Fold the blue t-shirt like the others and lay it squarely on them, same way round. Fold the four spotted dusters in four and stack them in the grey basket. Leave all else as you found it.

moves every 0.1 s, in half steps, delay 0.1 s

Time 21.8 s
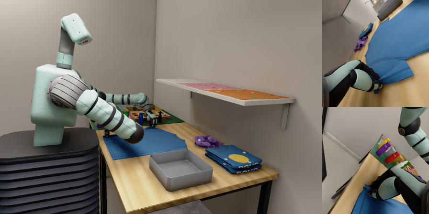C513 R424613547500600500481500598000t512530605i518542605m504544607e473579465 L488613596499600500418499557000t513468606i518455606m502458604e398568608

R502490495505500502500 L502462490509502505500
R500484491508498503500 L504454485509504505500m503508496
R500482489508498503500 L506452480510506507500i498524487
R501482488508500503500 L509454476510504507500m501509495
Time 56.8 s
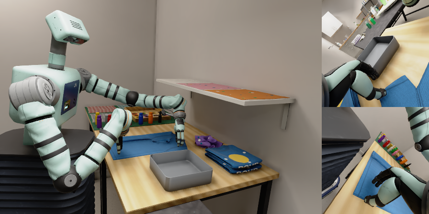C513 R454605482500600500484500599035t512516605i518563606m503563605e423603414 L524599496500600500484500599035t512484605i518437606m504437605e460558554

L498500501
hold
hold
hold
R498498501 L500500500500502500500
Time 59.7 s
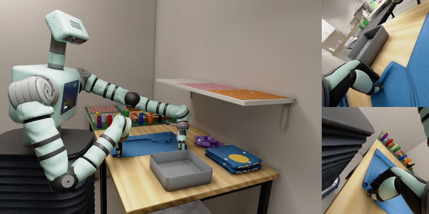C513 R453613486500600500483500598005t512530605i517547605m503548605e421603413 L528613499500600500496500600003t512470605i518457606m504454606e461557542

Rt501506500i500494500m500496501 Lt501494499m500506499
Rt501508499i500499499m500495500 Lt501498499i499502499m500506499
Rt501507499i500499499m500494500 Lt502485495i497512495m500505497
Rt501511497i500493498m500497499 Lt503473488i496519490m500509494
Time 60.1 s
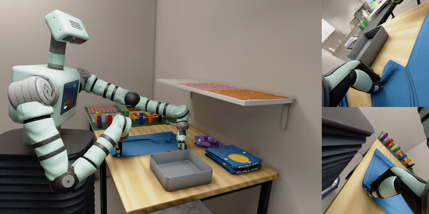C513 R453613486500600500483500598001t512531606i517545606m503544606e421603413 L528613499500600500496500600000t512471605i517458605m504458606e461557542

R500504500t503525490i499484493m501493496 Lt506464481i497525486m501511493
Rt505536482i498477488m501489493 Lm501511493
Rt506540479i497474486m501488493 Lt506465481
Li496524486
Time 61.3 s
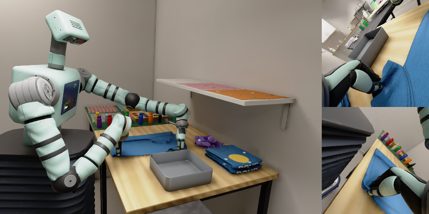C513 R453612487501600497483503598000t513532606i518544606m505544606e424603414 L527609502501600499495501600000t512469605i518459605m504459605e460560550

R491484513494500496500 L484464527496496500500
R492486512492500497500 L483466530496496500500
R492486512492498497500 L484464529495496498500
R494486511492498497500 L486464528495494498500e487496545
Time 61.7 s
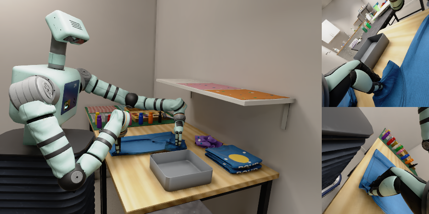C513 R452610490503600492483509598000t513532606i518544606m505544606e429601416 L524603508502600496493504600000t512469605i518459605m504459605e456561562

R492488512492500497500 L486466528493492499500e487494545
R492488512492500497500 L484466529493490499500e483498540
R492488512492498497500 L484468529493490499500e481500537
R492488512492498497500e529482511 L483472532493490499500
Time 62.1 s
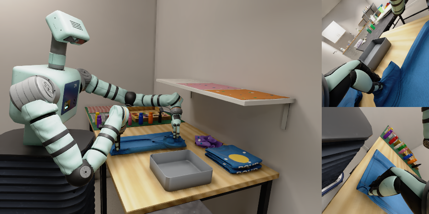C513 R451607492506599486482515597000t513532606i518544606m505544606e434598419 L521595514504600491486509599000t512469605i518459605m504459605e453561572

R491490515489498496500e538478511 L481478535493490499500
R490494518487498495500e541472514 L481486537491488500500
R490496518486498493500e541470519 L480492539490488498500
R490496518484498494500e538468522 L479494542490488498500
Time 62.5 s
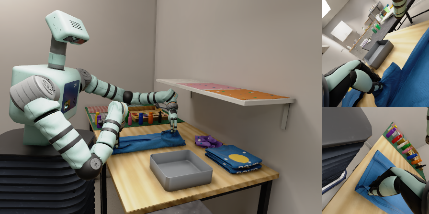C513 R449606496510597477481525595000t513532606i518544606m505544606e443592422 L518592522506599486478516596000t512469605i518458605m504459605e446562582

R490496518484498494500e537466525 L479498540491486500500
R490498516484498494500e536466526 L480500539489486500500
R491500515487498495500e531468525 L481506537489486500500
R492502512487498495500e527470525 L482516534491486500500
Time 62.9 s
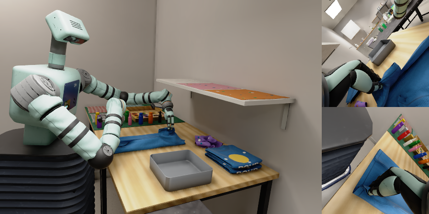C513 R448606499515593465481537591000t513533606i518544606m505544605e451584428 L514592531509597479468523592000t512469605i518458605m504458605e437565590

R492504510487498495500e524472524 L483524530491486500500
R493506510489498494500e521472523 L483526530491488500500
R493506510489500494500 L483526530492488501500
R493504510489500496500 L484524529492488501500
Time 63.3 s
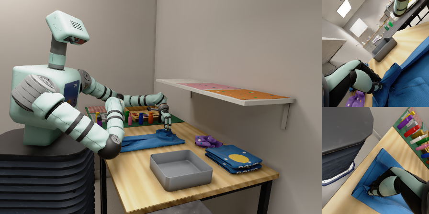C513 R447608502519588456482547586000t513533606i518544606m505543605e455578434 L511598538511596473459529586000t512469605i518459605m504458605e429570594

R492504510489500496500 L483524530493490499500
R492504510491500495500 L483526532494490501500
R493504510492498497500 L484524529494490501500
R495504509492500497500 L487520524494492501500
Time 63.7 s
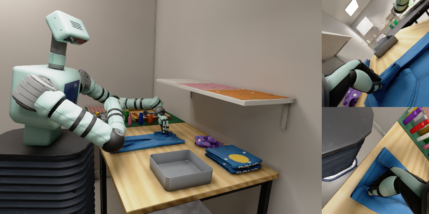C513 R445610505522583449484555582000t513533606i518544606m505543605e456575439 L507605546513594468451534580000t511469605i518459605m504458605e421574596

R496502506495500498500 L490514518496494500500
R496500502497500499500 L494508511497496499500
R496498500499500498500 L495502504
R497498499
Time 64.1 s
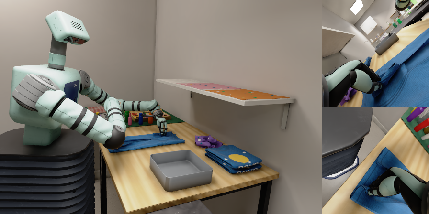C513 R445610506523581446484558580000t513533606i518544606m505543605e456574442 L506607549515593466449537578000t511469605i518459605m504458605e418576597

L497498499
hold
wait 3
R494496496 L498496496
R493496494 L500496496
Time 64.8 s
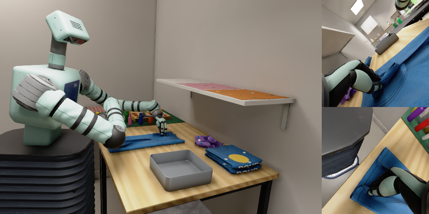C513 R445610506523581446485558580000t513532606i518544606m505543605e456574442 L506607549515593466449537578000t511469605i518459605m504458605e418576597

hold
R497496499
R497496499
hold
hold
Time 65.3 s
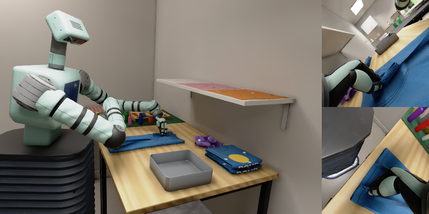C513 R444610505523581446485558580000t513532606i518544606m505543605e456574442 L506607549515593466449537578000t511469605i518459605m504458605e419576596

R496498502
R496498506
R495496509
R495496509
hold
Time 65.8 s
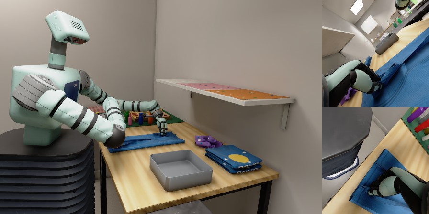C513 R444610507523581446485558580000t513532606i518544606m505543605e456574444 L506607549515593466449537578000t511469605i518459605m504458605e419576596

hold
hold
R497496499503500501500t504535482i497478488m499491494 L497496499503500501500t505469484i496521488m500508494
R497496499505500502500t502517492i499494497m499500498 L496496500506500504500t503484493i499505497m499499498
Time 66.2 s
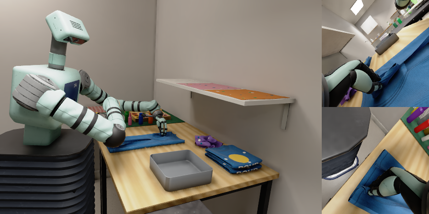C513 R443610508523581447484557581000t513532606i518544606m506543605e456574444 L506607549514593467449536578000t511469605i519458605m505458605e419575597

R498496501506500504500t500496498i499508499m498511499 L496496500508500503500t502503499i499490500m499488500
R498494501506500504500t500487499i499513499m498512500 L498494501508500503500t501511500i500485500m499488500
R498494501507500501500t500485499i499514499m498513500 L498494501508500503500t501514500i499484499m499486500
R497496499507500501500t500489500i500510500m499507501 L497496499508500503500i499490499m499492500
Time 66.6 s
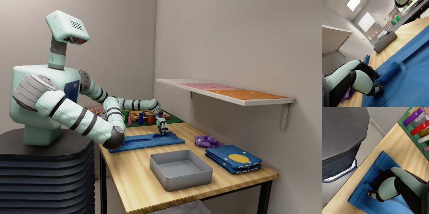C513 R443610508521584451483553583019t513524605i517555605m504556605e455576442 L506607550512595472448530580019t513476604i518445605m504445605e420573598

R496496500505500502500t500496500i500503500 L497496499506500504500t500504500i499497500m499497500
R496494502506500504500 L496496502506500504500
R496496502508500503500t500501500m500499500e488516492 L496496502508498503500
R496500502510500502500 L496496502508498503500
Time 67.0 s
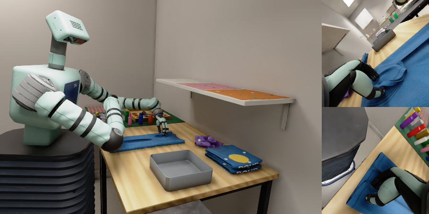C513 R443609509519587455482548586026t513520604i517558605m503559605e454578440 L506607550509597477446524581026t513480604i517442605m503442605e421571599

R494500507516500506500 L493498508511498504500t500499500
R492500512522500510500 L489500514516498506500
R491500515525500511500 L488500517519498509500
R491500515524500509500 L486498517519496509500
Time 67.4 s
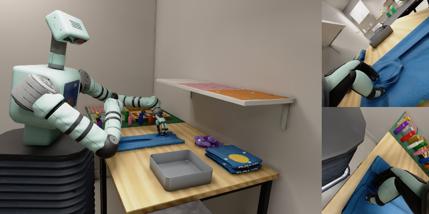C513 R441610513512595471479531593025t512521604i517558605m503558605e449584437 L503608554504599490444511582025t513479604i517442605m503442605e421567601

R489498518524502509500 L483496521517494508500
R488496523521504508500 L478496525514492507500
R487494524519508507500 L477496526513490505500
R487492524519510507500e493506494 L477496526511486506500
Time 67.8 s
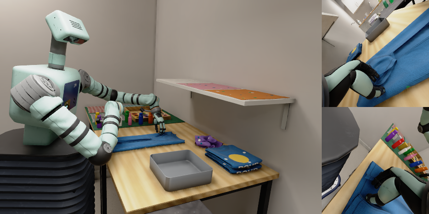C513 R439610518506598484481517597025t512521604i517558605m503558605e443590436 L499608560500600500439500579025t513479604i517442605m503442605e418563604

R491488515518512505500e500504489 L478492523509484505500
R497484503514518502500e496508486 L479488516505482502500
R500478496510522502500e507498486 L477478508502482499500
R503470492507522501500e521484484 L477468504499482498500
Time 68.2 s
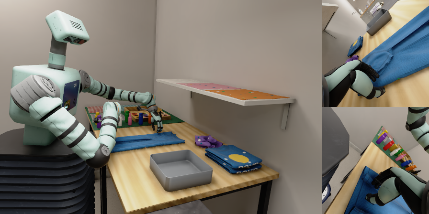C513 R438607520502600494494506600025t512521604i517558605m503558605e444590433 L495606564499600504429496570025t513479604i517442605m503442605e413558609

R505466487505520502500e522482486 L478466501497484499500
R508466483504518500500e526478484 L481464497497486499500
R510468482504516500500e532472483 L482462495497488499500
R511468480503514501500e528476483 L483462492497488499500
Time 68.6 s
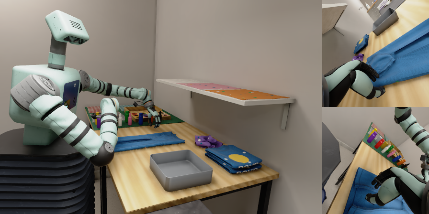C513 R440600517501600497508502600025t512521604i517558605m503558605e450585429 L491598564499600502421498562025t513479604i517442605m503442605e409552612

R510468478503512501500 L484464490497490499500
R512468477503512501500 L486464489498490501500
R513470476503512501500 L486466489500492500500
R512470477502510499500 L488468488499492498500
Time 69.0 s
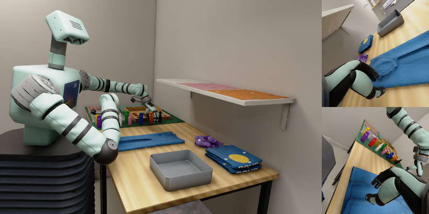C513 R443594513500600500517500599025t512521604i517558605m503558605e453582425 L488591562500600501417499556025t513479604i517442605m503442605e407547614

R510478482500506500500 L489476490
R506486489500502500500 L492484493500498500500
R502492495500502500500
hold
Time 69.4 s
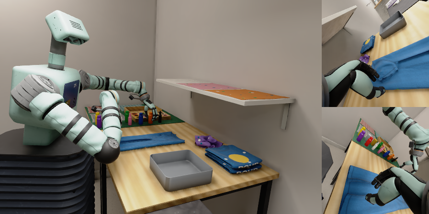C513 R445591510500600500521500598025t512521604i517558605m503558605e455580424 L487588561500600501415500553025t513479604i517442605m503442605e407544614

hold
R499498494502502499500t500497500i500503500m500504500 L496496491500498500500t500504500i500497500m500496500
R503498488502506499500t500492500i500507500m500508500 L494496483t500508500i500493500m500493500
R509498476502512499500t500493500 L491496469499498498500
